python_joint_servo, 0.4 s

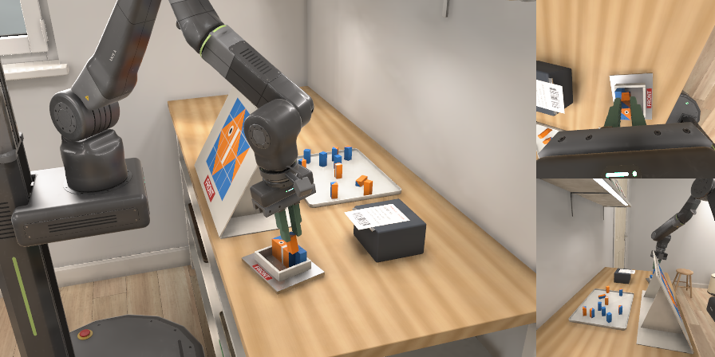R joints 47 48 76 11 53 -160, 425 -438 107, 15 5 -99, -95 -28 -16, 15. Torso joints 478. Base. Camera 163 -1298 650, 23 87 -43, 96 -27 -3
arm.servo_j([0.821, 0.844, 1.319, 0.189, 0.917, -2.786])
arm.gripper.move(0.015)
torso.move(0.478)
base.move(0.000, 0.000, 0.000)

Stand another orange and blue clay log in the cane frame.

arm.servo_j([0.820, 0.866, 1.334, 0.199, 0.871, -2.798])
arm.gripper.move(0.012)
